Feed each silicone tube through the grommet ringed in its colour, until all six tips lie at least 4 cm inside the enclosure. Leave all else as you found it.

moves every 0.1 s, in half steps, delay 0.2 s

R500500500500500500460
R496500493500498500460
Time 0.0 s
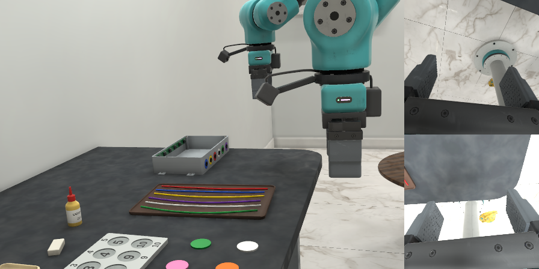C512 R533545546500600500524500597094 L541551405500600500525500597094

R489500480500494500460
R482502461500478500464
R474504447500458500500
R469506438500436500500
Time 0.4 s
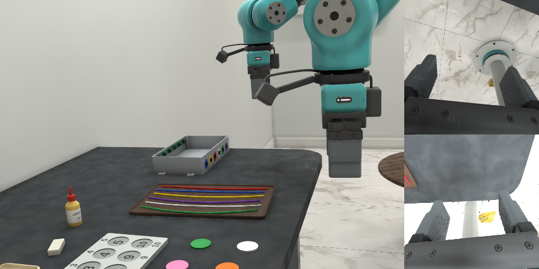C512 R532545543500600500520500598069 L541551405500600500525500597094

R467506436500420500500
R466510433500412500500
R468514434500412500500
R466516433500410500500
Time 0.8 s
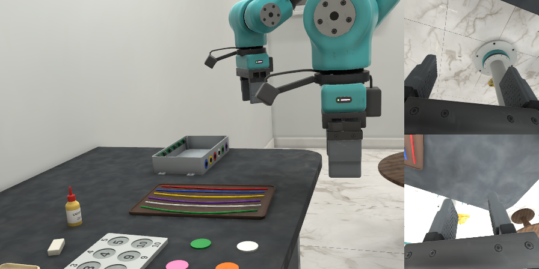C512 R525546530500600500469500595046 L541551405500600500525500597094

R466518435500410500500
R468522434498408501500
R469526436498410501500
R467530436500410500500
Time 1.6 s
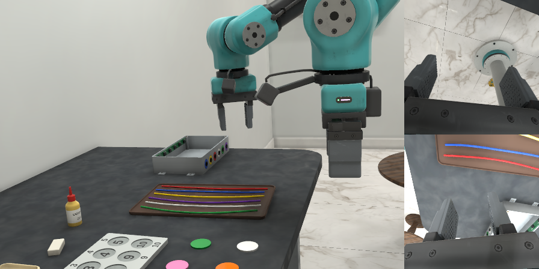C512 R512555503501600500400501497046 L541551405500600500525500597094

R473546445498408501500
R475548451500412500500
R475552451501410502500
R478554454501418502500
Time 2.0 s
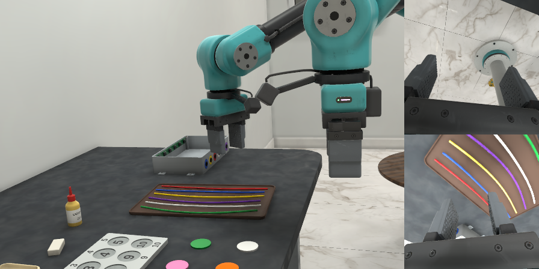C512 R506565490501600500424500435046 L541551405500600500525500597094

R478554456498432501500
R483548465498454501500
R487538474500476500500
R492522486
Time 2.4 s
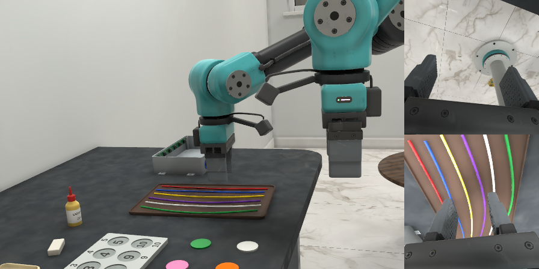C512 R501577479500600500479500402046 L541551405500600500525500597094

R497510495500498500500
R498500501
hold
R500500500500502500466
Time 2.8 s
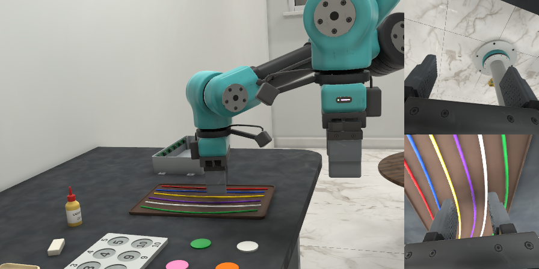C512 R500581477500600500486500401046 L541551405500600500525500597094

R502502499
R503506497
R503508497
R501508498
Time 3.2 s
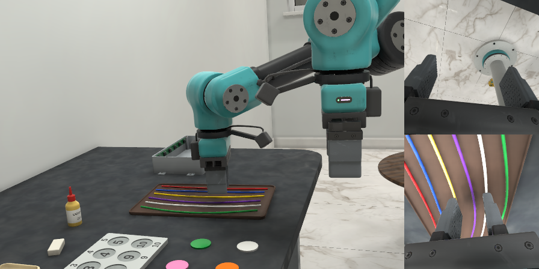C512 R500582477500600500485500401029 L541551405500600500525500597094

R502508499
R504510499
R504510499
R501510498
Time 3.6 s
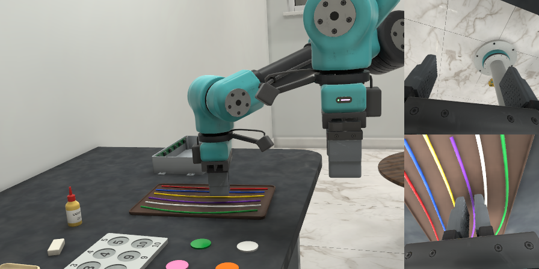C512 R501584476500600500485500401012 L541551405500600500525500597094

R500510500
R500510500
R500510500
R500510500
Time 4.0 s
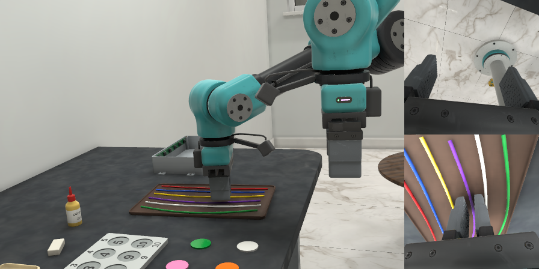C512 R501586476500600500485500401012 L541551405500600500525500597094

R500508500
R500506500
R500504500
R500504500
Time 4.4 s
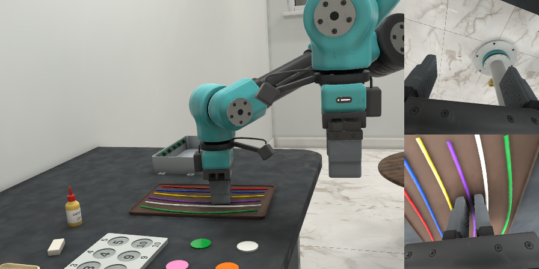C512 R501588476500600500485500401012 L541551405500600500525500597094

R500504500
R500506500
hold
R500504500
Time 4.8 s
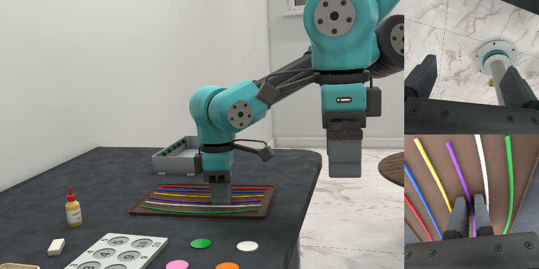C512 R501589476500600500485500401012 L541551405500600500525500597094

R500500500
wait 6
R500498500500500500488
hold
hold
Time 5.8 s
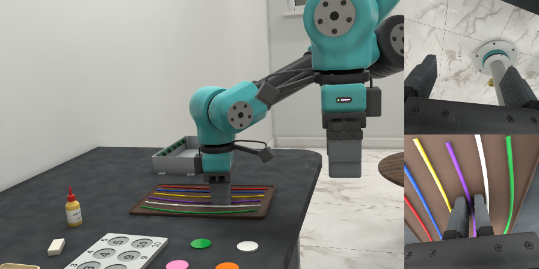C512 R501589476500600500485500401012 L541551405500600500525500597094

hold
hold
hold
R500484500
R501462502
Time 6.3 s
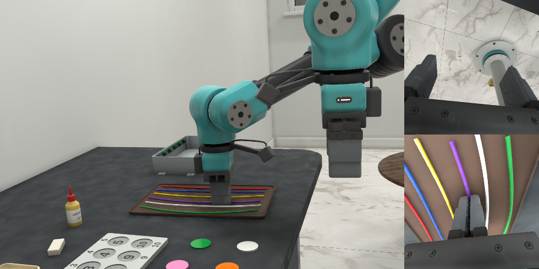C512 R501589476500600500485500401003 L541551405500600500525500597094

R502432506
R507412511500502500500
R514394523500514500500
R522390538499532498500
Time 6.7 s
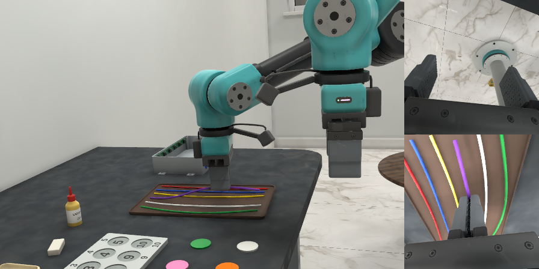C512 R501578477500600500485500401003 L541551405500600500525500597094

R530404550499558498500
R534424557499578498500
R538446566499588496500
R542462572497590497500
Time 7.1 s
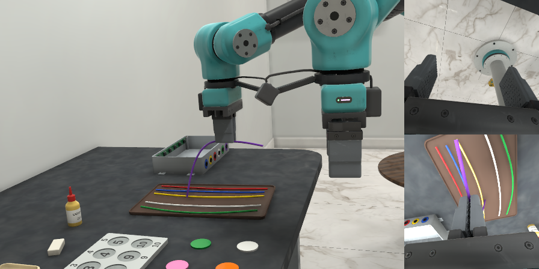C512 R506556486500600500454500411003 L541551405500600500525500597094

R545478575498590499500
R545486577498590499500
R544496579498592499500
R544500579498592499500
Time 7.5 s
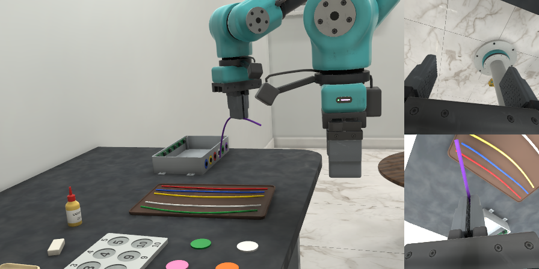C512 R515549501500600497408499460003 L541551405501600500525500597094

R544504579498592499500
R542506580498590501500
R542508582498592501500
R539512579496590501500
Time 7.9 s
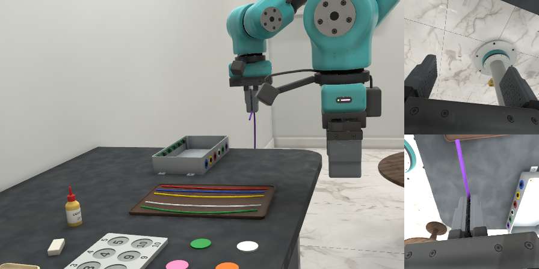C512 R525549519498600495404500528003 L541551405501600500525500597094

R540518580499590502500
R538522581499592502500
R536526580499590502500
R534532580501590502500
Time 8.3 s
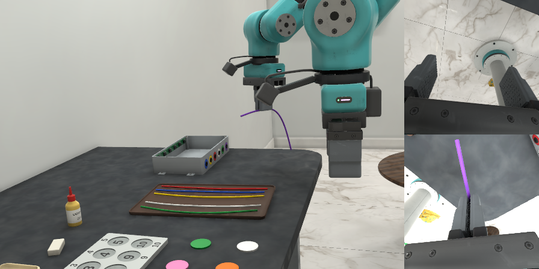C512 R533553537493600496444500583003 L541551405500600500525500597094

R530540581501590502500
R521550579501584502500
R506570583501564502500
R489582582501542502500
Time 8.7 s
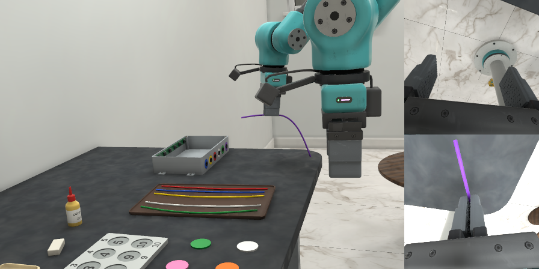C512 R540560554491600501508500600003 L541551405500600500525500597094

R476576564501520502500
R469560539
R473542522
R478526512
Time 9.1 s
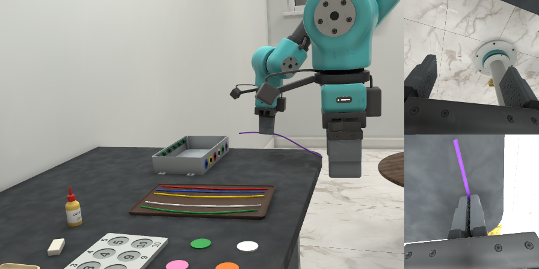C512 R537577570490599503534500594003 L541551405500600500525500597094

R487514506
R490510503
hold
hold
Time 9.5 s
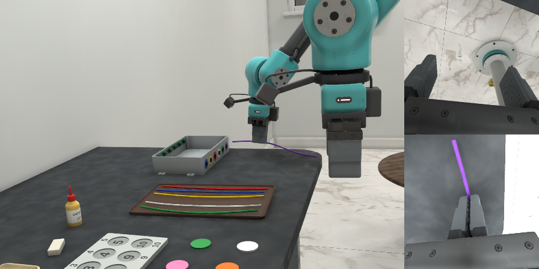C512 R533582572490599504534500594003 L541551405500600500525500597094

R500500500500502500500
hold
hold
R499506502
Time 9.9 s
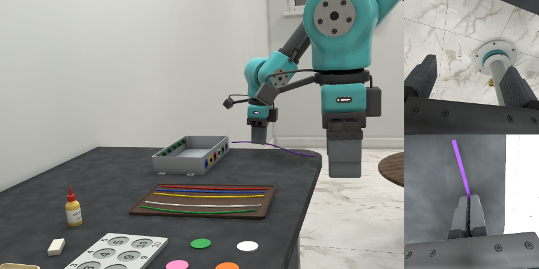C512 R532582572490599504535500594003 L541551405500600500525500597094

R495510503
R493512504
R493510504
R495508505
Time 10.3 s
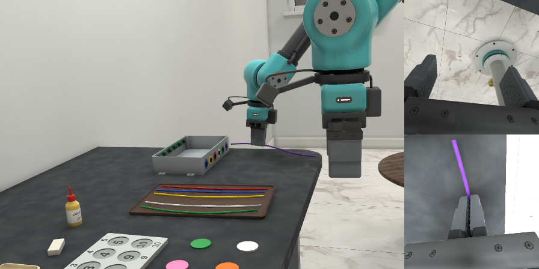C512 R531584573490599504535500594003 L541551405500600500525500597094

R495506503
R492504502
R492500502
R495498503
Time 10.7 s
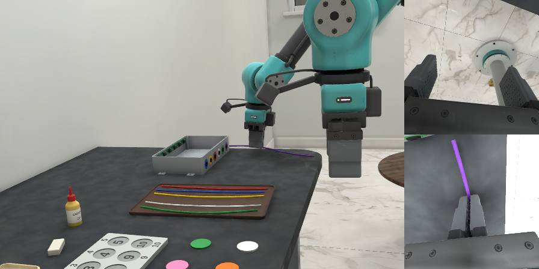C512 R530586573490599504535500594003 L541551405500600500525500597094

R494500502
R492500502
R492500502
hold
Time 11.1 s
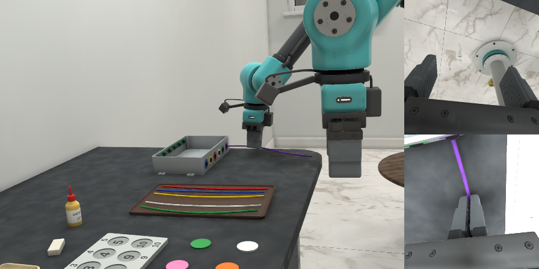C512 R529586574490599504535500594003 L541551405500600500525500597094

hold
hold
R487500506
R475500509
R470502510
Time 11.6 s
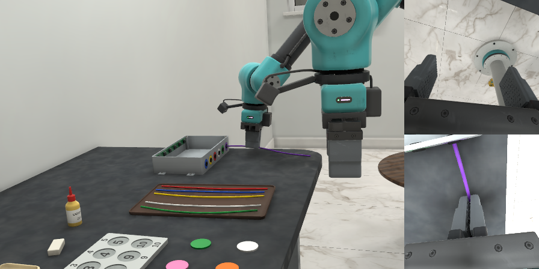C512 R528586574490599504535500594003 L541551405500600500525500597094

R466502511
R464502512
R466500511
R470498510
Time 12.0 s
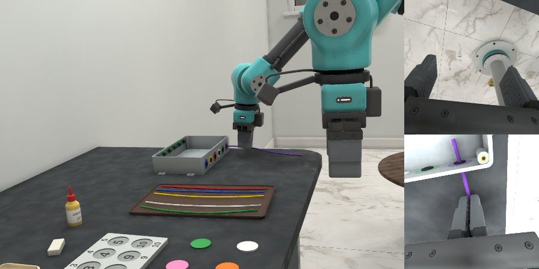C512 R521586576490599503535500594003 L541551405500600500525500597094

R477498508
R489500505
hold
hold
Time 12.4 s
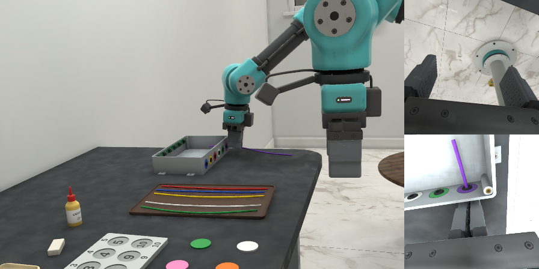C512 R515586578490599504534500594003 L541551405500600500525500597094

hold
R498498501500500500513
hold
R500500500
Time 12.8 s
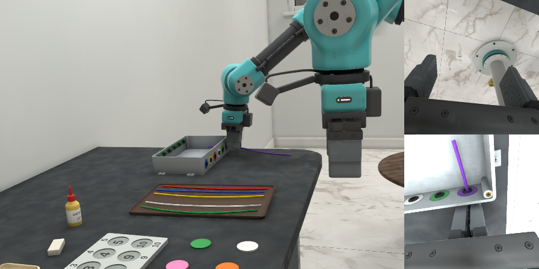C512 R515586579490599504535500594003 L541551405500600500525500597094

hold
hold
hold
R503486497
R509466494
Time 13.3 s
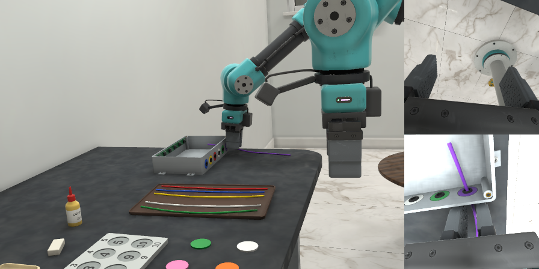C512 R515586579490599504535500594016 L541551405500600500525500597094

R514440482500498500500
R520426468499492498500
R526420443499472498500
R527428422499448498520
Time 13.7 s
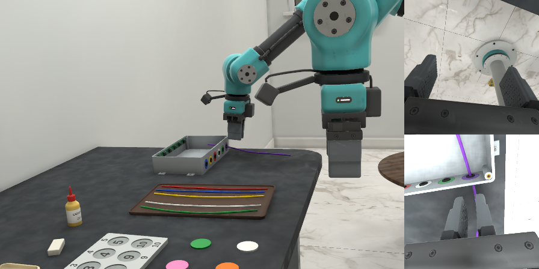C512 R517576576490599504533500594016 L541551405500600500525500597094

R523446413499428498500
R520464410499416496500
R518480404499412496500
R516490403501414496500
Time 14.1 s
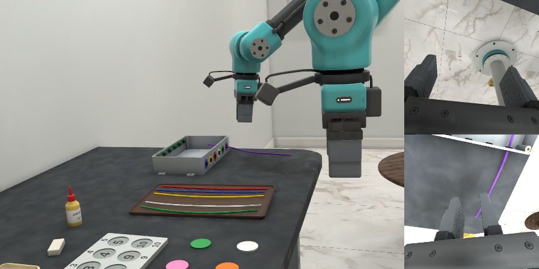C512 R522562559490600499491500600031 L541551405501600500525500597094

R512498404501414498500
R507502401501412498500
R500508405501414498500
R493512405501414498500
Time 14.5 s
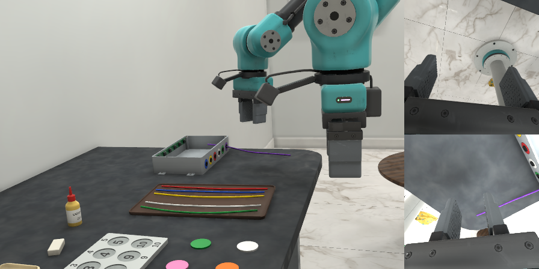C512 R526560538495600495431500573036 L541551405501600500525500597094

R488516408501414498500
R484518407502414499500
R480520408502414499500
R475524407502412499500
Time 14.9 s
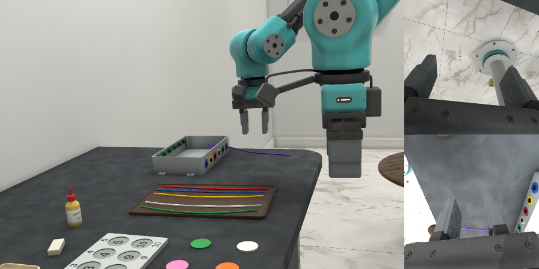C512 R524563517499600495401500516036 L541551405500600500525500597094

R471526413501414502500
R469526413501414502500
R467528414502412501500
R464530412501412502500
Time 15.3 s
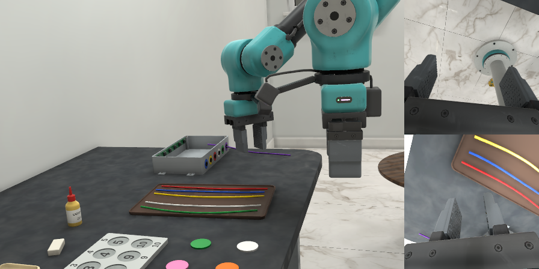C512 R519568498502600497412500452036 L541551405500600500525500597094

R461532415501414504500
R462532419501418504500
R463532423501432502500
R463528429499450502500
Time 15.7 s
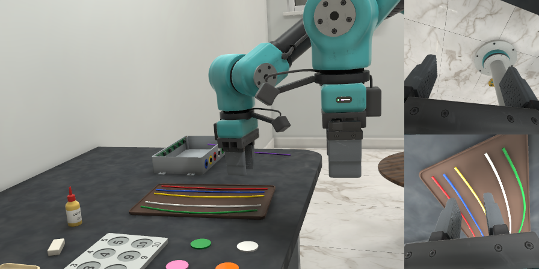C512 R511575478501600500460500408036 L541551405500600500525500597094

R468524442499470502500
R476518457501486502500
R486512477
hold
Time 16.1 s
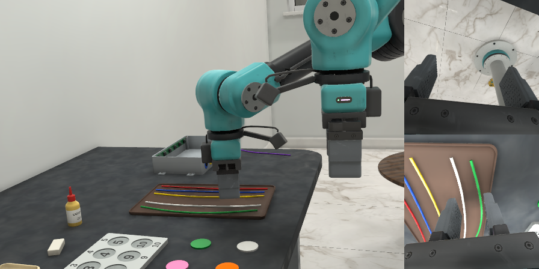C512 R504581464500600500492500400036 L541551405500600500525500597094

hold
hold
R513508501500498500476
R523516500499496498500
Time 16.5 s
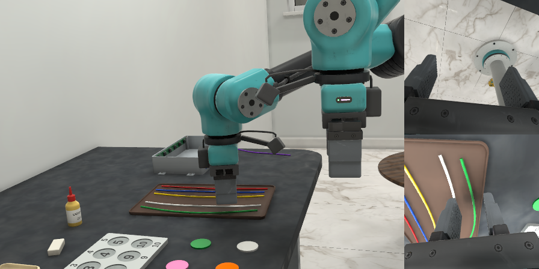C512 R503582462500600500493500400036 L541551405500600500525500597094

R521522501500496500500
R513528501500496500500
R506520500
hold
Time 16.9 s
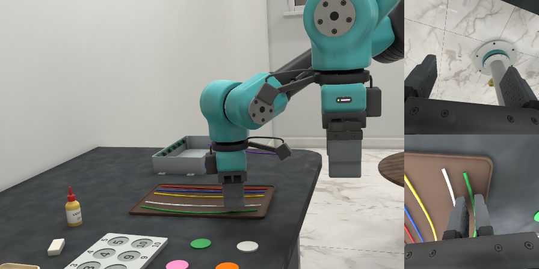C512 R507586462500600500496500400012 L541551405500600500525500597094

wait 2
R500502500
R498506501
R498508501
R500506500
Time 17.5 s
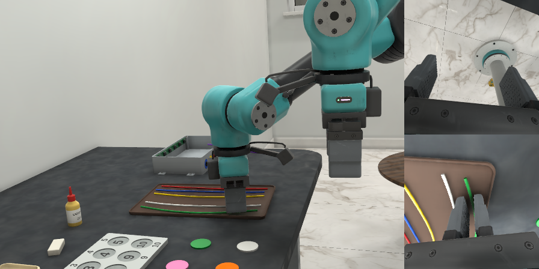C512 R507588462500600500496500400012 L541551405500600500525500597094

R500504500
R500504500
R500506500
R500500500
